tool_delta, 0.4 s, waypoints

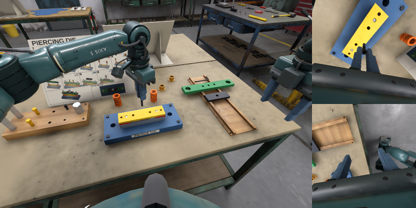R 331 267 276, 1 100 -1, 26 -1 -96, 68. L -54 334 403, 0 100 -1, -63 1 78, 12. Base. Head 0 43. Camera 480, 0 68 73, 100 0 0

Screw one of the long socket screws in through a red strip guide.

R500500500 L440457513500498488488 B500500500
